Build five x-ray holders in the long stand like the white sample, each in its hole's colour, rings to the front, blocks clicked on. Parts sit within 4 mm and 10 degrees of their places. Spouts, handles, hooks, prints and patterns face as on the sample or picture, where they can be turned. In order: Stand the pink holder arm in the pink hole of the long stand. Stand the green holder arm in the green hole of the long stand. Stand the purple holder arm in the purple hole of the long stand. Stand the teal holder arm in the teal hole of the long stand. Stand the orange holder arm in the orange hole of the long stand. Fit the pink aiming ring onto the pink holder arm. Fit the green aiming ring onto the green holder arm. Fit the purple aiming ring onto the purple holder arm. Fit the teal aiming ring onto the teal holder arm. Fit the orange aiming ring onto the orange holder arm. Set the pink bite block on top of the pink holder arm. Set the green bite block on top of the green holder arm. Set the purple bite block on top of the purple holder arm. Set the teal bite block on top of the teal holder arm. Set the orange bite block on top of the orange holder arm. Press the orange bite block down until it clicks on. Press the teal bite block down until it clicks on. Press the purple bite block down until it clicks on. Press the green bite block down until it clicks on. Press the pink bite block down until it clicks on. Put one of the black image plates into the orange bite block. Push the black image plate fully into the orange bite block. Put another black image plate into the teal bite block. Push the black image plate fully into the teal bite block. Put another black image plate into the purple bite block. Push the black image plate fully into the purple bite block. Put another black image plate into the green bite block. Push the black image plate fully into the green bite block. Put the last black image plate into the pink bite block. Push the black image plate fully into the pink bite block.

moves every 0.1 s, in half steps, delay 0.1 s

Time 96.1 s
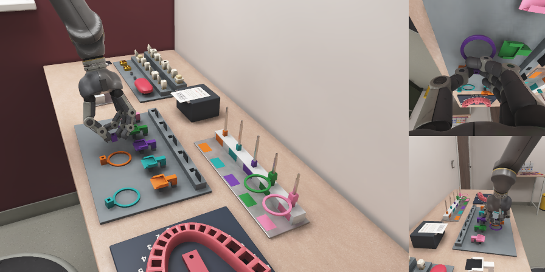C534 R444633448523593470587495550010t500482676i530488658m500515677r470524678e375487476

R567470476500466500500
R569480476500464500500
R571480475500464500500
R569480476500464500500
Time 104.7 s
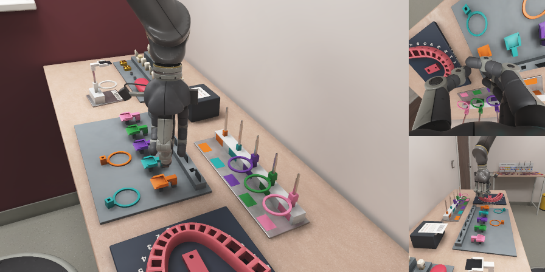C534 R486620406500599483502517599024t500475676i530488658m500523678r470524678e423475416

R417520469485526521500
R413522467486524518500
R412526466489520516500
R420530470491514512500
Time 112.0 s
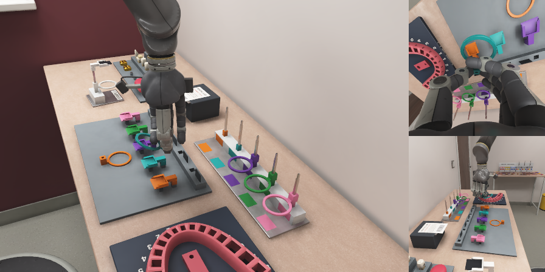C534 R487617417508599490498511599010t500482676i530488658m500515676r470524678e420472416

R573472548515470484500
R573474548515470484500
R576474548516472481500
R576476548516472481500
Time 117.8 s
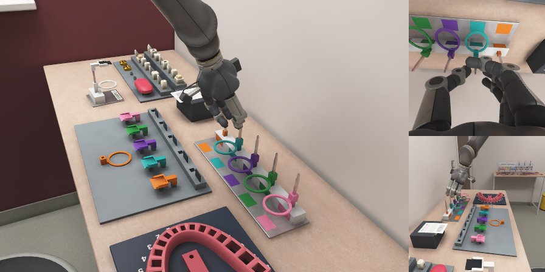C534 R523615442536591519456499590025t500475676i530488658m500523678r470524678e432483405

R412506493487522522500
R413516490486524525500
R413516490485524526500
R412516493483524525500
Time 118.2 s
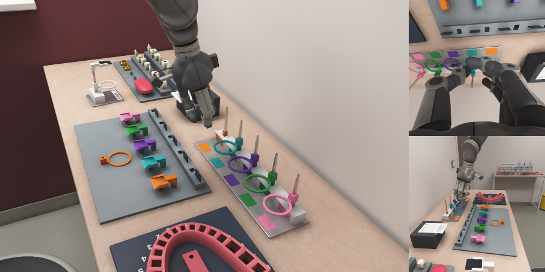C534 R504614440523597505471501596025t500475676i530488658m500523678r470524678e424475416

R411518494485524524500
R411518491486524525500
R413516490486524525500
R413516490486524525500e491506534
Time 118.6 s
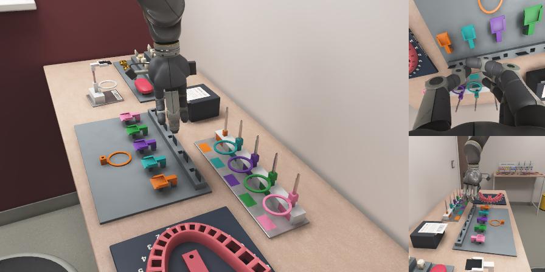C534 R484618438505600493488508599025t500475676i530488658m500523678r470524678e419474424

R411518491486524525500
R412518493485524524500
R411518491485524524500
R409522488487522522500
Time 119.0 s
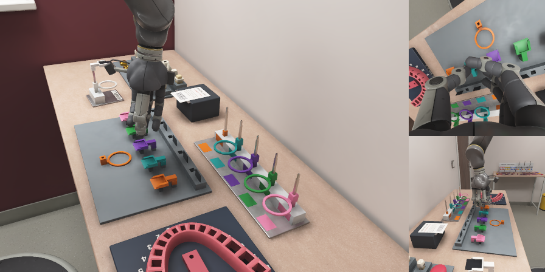C534 R465621436486598484504517598025t500475676i530488658m500523678r470524678e417475431

R408528491490518520500
R417530492494512515500
R432530493496510508500
R461518494492522499500
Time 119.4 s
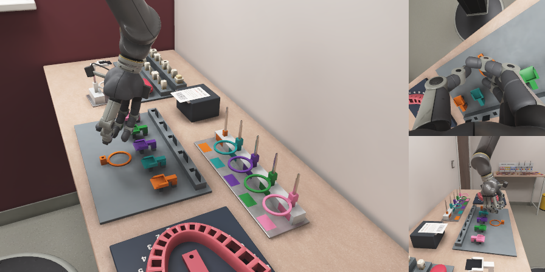C534 R445627434470593479514526595025t500475676i530488658m500523678r470524678e418477434

R488506497487538492500
R500500500480560487500e484506532
R501500502475576483500
R501498502471582481500
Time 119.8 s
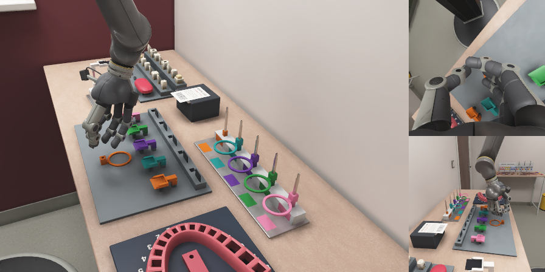C534 R440629433468592479543534584025t500475676i530488658m500523678r470524678e416478439

R500498500470586480500
R500500500470586480500
R500500500471584481500
R500500500473584480500e476516545
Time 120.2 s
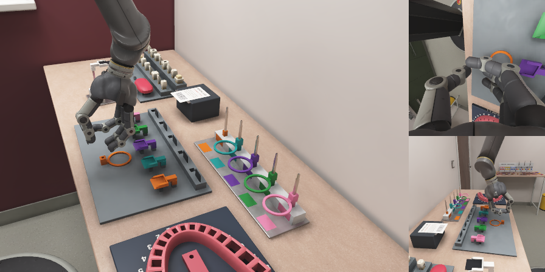C534 R440629433468592479587537531025t500475676i530488658m500523678r470524678e411480448

R499500498471584481500
R500500500471584481500
R502500499470584480500
R500500500470584480500
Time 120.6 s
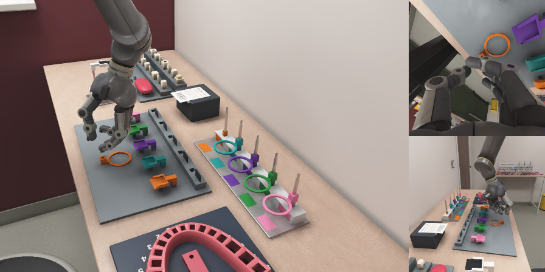C534 R440629433468592479591523464025t500475676i530488658m500523678r470524678e406484457

R498500501473582480500
R500500500478566484500
R500500497484546489500e483522528
R500500500491524494500
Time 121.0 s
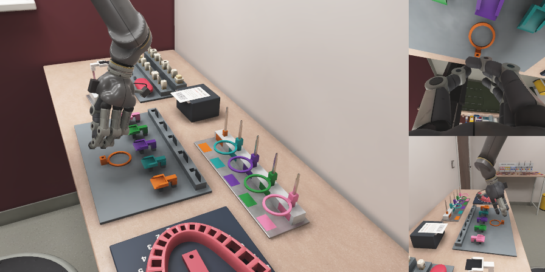C534 R440629433469593479555500417025t500475676i530488658m500523678r470524678e401489465

R498500501497508500500
R500500500
hold
R499506498
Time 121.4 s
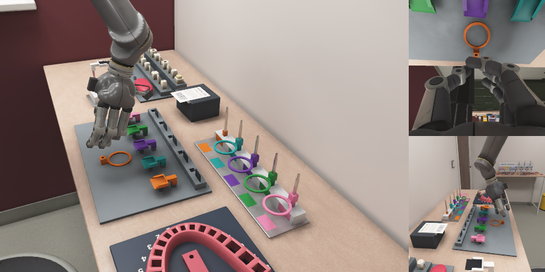C534 R440629433469593479545495411025t500475676i530488658m500523678r470524678e399491468

R499532498
R500558500
R500568500
R502560499
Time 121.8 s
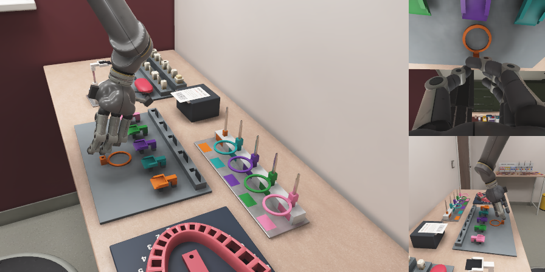C534 R440636433468592479546496411025t500475676i530488658m500523678r470524678e402496469

R499534498
R499510498
hold
hold
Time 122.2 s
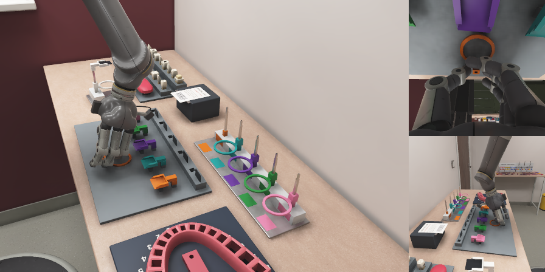C534 R440644433468592479546495411025t500475676i530488658m500523678r470524678e406502470

Rt500506500m500490500
Rm500482495
Rm500481495
R500500500t500503500m500484494
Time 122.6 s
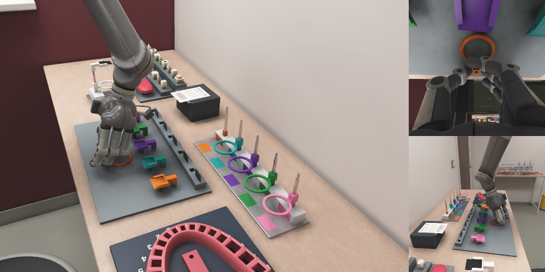C534 R440644433468593479546496411014t500478676i530488658m500516677r470524678e406502470

Rt500506499m500480491
Rt500510498m500479489
Rt500513496
Rt500517494
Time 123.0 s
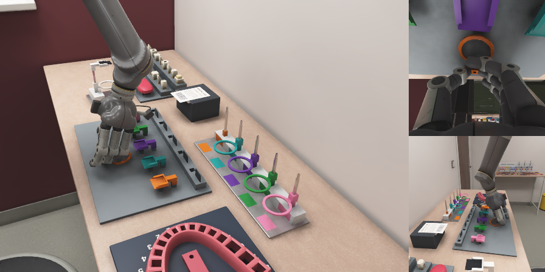C534 R440644433469593479546496411011t500477677i530488658m500511676r470524678e406502470

Rt500520492
Rt500522491
hold
hold
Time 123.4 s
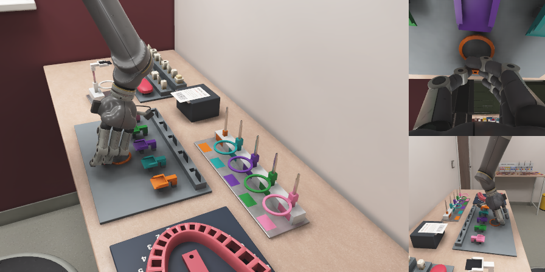C534 R440644433468593479546496411010t500480677i530488658m500513676r470524678e406502470

R500472500
R500444500
R499430498
R500434497500496500500
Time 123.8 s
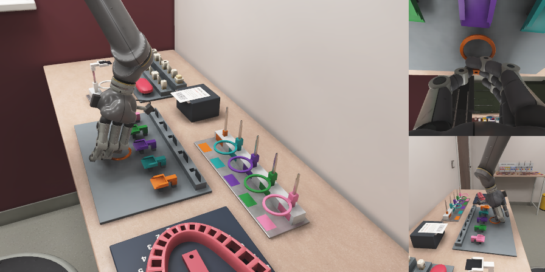C534 R440638433469593479546496411010t500481676i530488658m500514676r470524678e403497469

R500460500506480505500
R500488500513458510500e506482481
R502500499522432516500e519482471
R502500499528414521500
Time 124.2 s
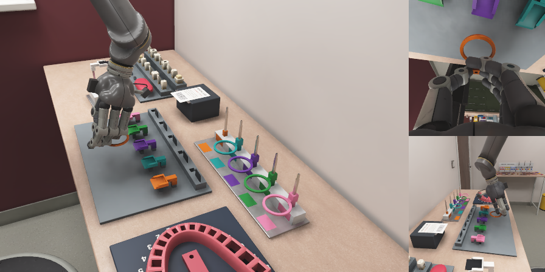C534 R440629433469593479560502420010t500481676i530488658m500514676r470524678e401489465

R500500500531406522500
R500500500534406522500
R500500500534406522500
R502500499533406521500
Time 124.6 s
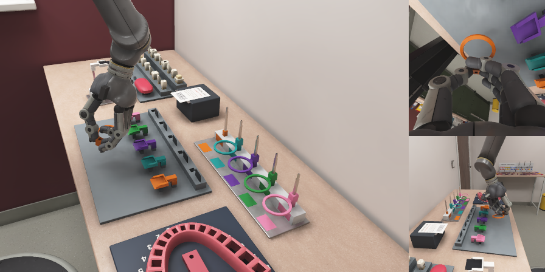C534 R440629433468593479594527479010t500481676i530488658m500514676r470524678e407483455

R500498500533404521500e522484459
R499498498531404522500
R500500500531406522500
R500500500531410522500
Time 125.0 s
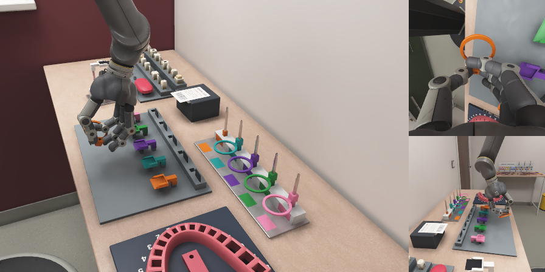C534 R440629433469593479576538554010t500481676i530488658m500514676r470524678e413479445

R500500500526426518500
R503498500520446510500
R524490509514464499500
R549482516510476490500
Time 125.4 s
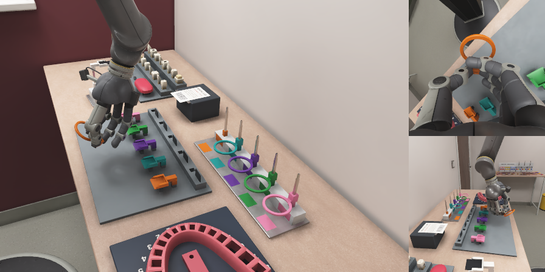C534 R440629433469593479528530591010t500481676i530488658m500514676r470524678e417478436

R565478521511478484500
R573474525513476480500
R579470526513476480500
R579472526513476480500e492488489
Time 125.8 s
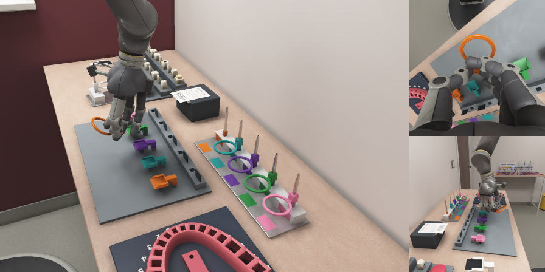C534 R454625438483597483512519597010t500481676i530488658m500514676r470524678e415474433

R580472528515474479500
R577472527513474478500
R578472524513476478500
R579472526515476479500
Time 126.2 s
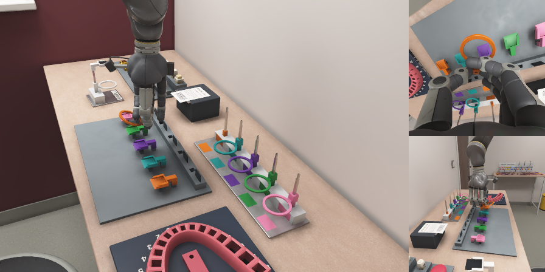C534 R472618444500600491495509599010t500481676i530488658m500514676r470524678e415472429

R581474525515474479500
R581474525515474479500
R579472523515474479500
R579472523515474479500
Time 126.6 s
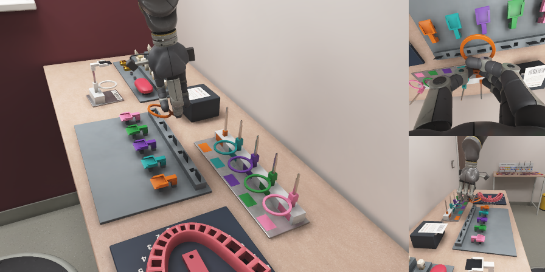C534 R490612450516599503477500597010t500481676i530488658m500514676r470524678e417471423

R582474526515476479500
R584478530513478480500
R584486532509484486500
R579496533506490491500
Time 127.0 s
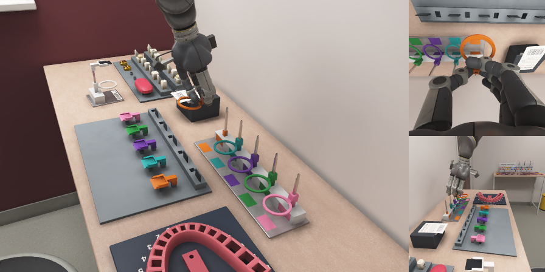C534 R509607457528594517459496591010t500481676i530488658m500514676r470524678e423474414

R557516527
R532530516
R513526508502500499500
R507514502
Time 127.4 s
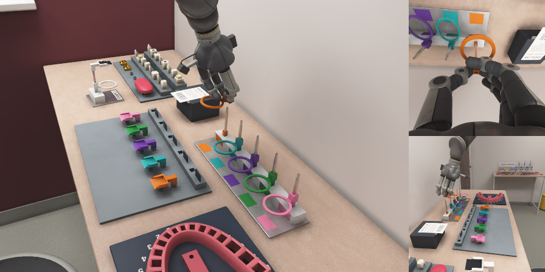C534 R522609463531593520454496589010t500481676i530488658m500514676r470524678e430483415

R503506500
hold
hold
hold
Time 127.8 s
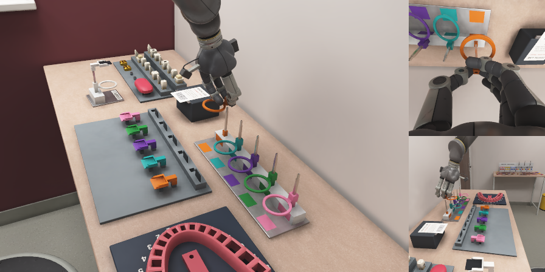C534 R523611463531593521454495589010t500481676i530488658m500514676r470524678e432485415

R498508501495500494500
R500514503493500490500
R498516504494500492500
R499516498
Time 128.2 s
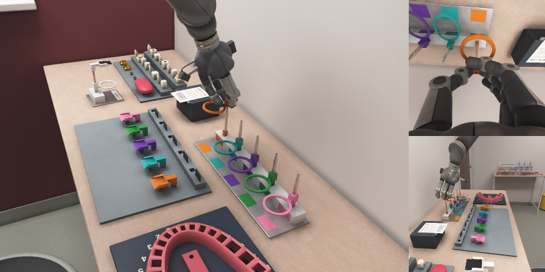C534 R523613464535592518454500589010t500481676i530488658m500514676r470524678e431485418

R499516498
R502516499
R500518500
R499520498
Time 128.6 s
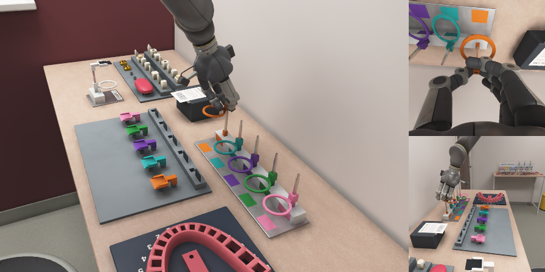C534 R523616463536591518454501589010t500481676i530488658m500514676r470524678e431486420

R499522498
R499524498
R500526500
R500528500
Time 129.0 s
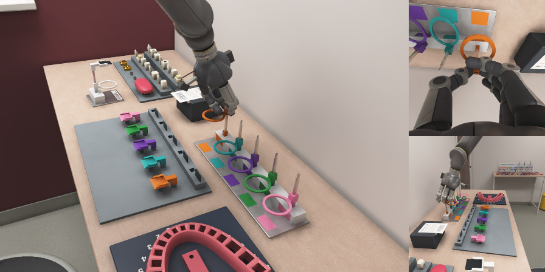C534 R523620463536591518454501589010t500481676i530488658m500514676r470524678e432488421

R497520500
hold
hold
hold
R499524498
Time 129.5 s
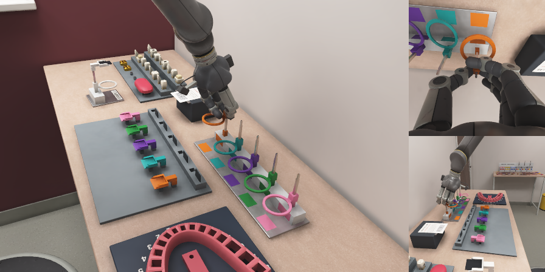C534 R523622463536591518454501589010t500481676i530488658m500514676r470524678e433490421

R499542498
R499552498
R500552500
R498540501
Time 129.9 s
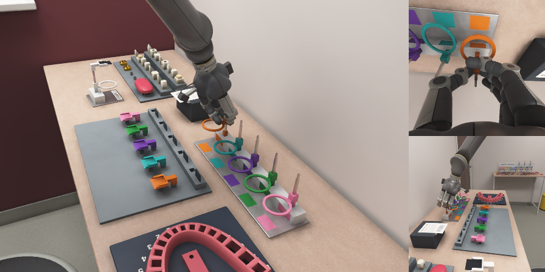C534 R523628463536591518454501589010t500481676i530488658m500514676r470524678e435494422

R497528500
hold
hold
hold
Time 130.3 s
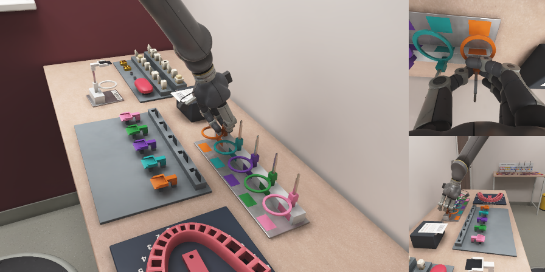C534 R523634463536591518454501589010t500481676i530488658m500514676r470524678e437498423

Rt500490500m500512500
Rt500484499m500511498
Rt500480499
Rt500489500m500508500
Rt500502500m500501502
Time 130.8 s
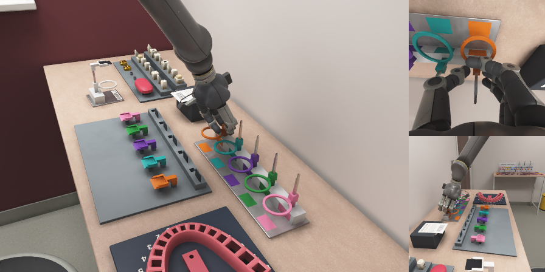C534 R523635463536592517454501589030t500470675i530488658m500523675r470524678e437498423

Rt500509501m500498503
hold
Rt500506500
R500500500
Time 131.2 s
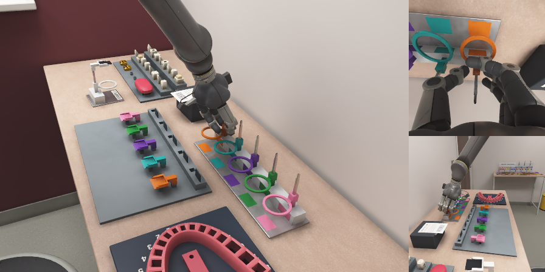C534 R523634463536592517454501589029t500472676i530488658m500524677r470524678e437498423

Rm500499501
hold
hold
R492470496t500492500i500540519m500508500r500507500
R485438494t500488500i500538518m500513500r500511500e474448495
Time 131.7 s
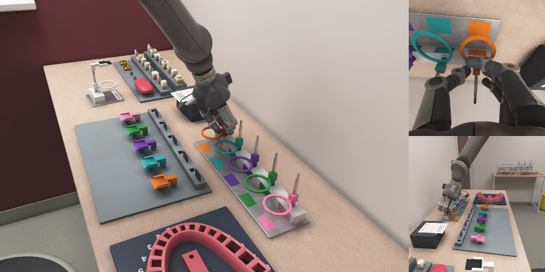C534 R522634463536592517454501589025t500475676i530488658m500523678r470524678e437498423

R478416491i500533515e464434492
R468414494i500522506
R448436507500502503500
R425466520501502504500
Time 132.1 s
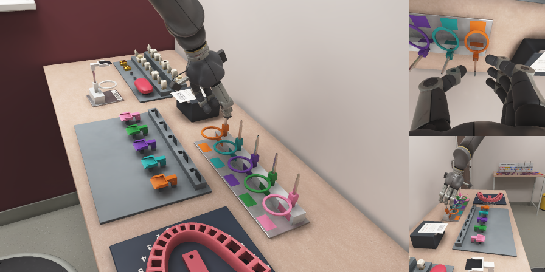C534 R517617462537591518454501589048t500464676i530529677m500535678r470535678e430485421

R414496532501500504500i500504500
R413516537501500504500
R413526537501500504500
R411528538501500504500
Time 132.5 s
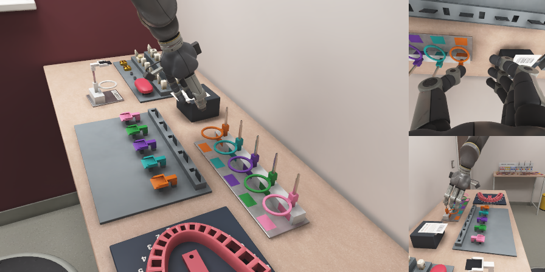C534 R498617469534592518455499589049t500463676i530535678m500535678r470535678e421476425

R411526538501502504500
R411526538501502504500
R413526537501500504500
R413528537501500504500
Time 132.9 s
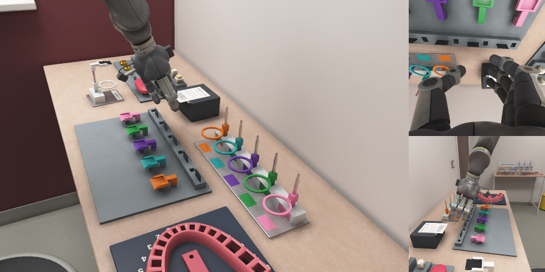C534 R478623477531593519456497590049t500463676i530535678m500535678r470535678e414474435

R414530539501500504500
R416532538
R425532533500500503500
R439530525
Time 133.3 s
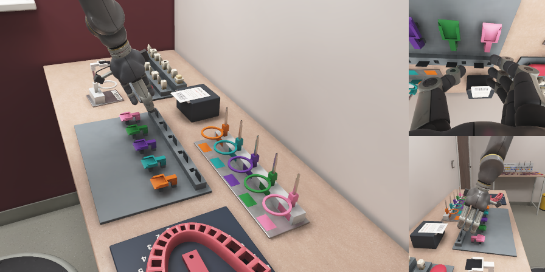C534 R459629485529594519456495590049t500463676i530535678m500535678r470535678e406475446

R465520513
R490506503
hold
hold
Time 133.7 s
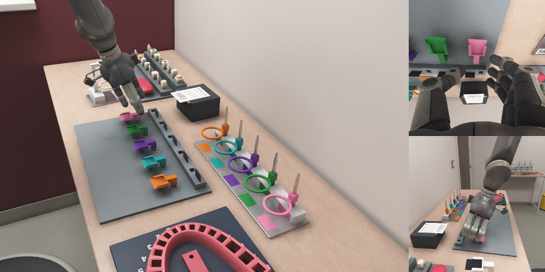C534 R453633488529594519456495590049t500463676i530535678m500536678r470535678e402477453

R500518500
R500538500500502500500
R500542500
R500532500
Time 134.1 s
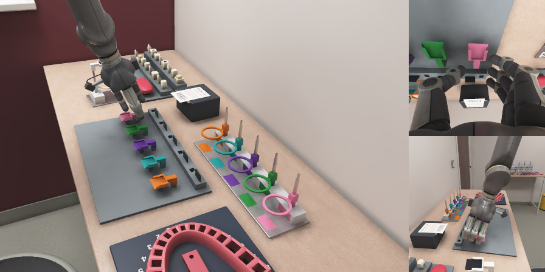C534 R453638488529594519456495590049t500463676i530535678m500536678r470535678e403480455

R499518498
hold
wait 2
Rt500512500i500503500m500489500r500503500
Rt500518500m500487501
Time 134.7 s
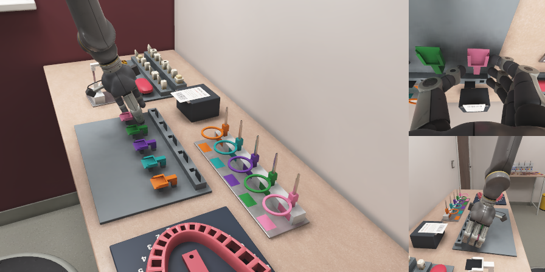C534 R453641488529594519456495590049t500463676i530535678m500536678r470535678e405483457

Rt500517500m500487501
R500500500m500486500
Rm500488499
hold
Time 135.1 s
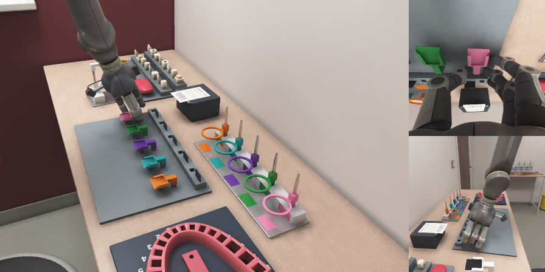C534 R453641488529594519457495590019t500479676i530538678m500522679r470538678e405483457

hold
Rt500502500m500495499
Rm500493498
Rt500504499m500491497
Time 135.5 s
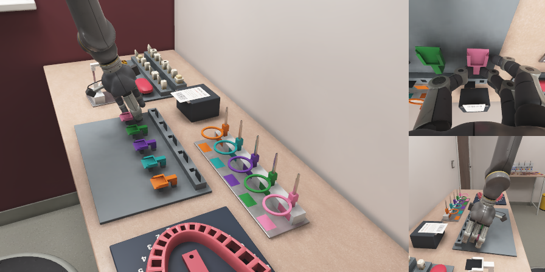C534 R453641488529594519457495590011t500480676i530538678m500515679r470538678e405483457

Rm500490496
Rt500506498m500489495
R500494500m500489494
R502470499
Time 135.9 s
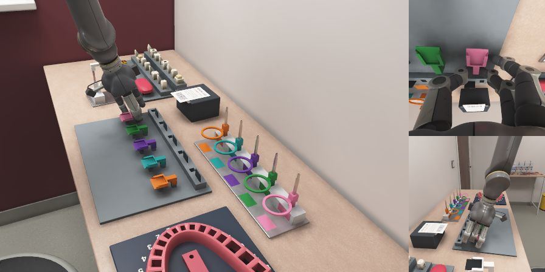C534 R453641488529594519457495590010t500480676i530538678m500513678r470538678e405483457

R504444495
R518428477
R538430457
R556450438
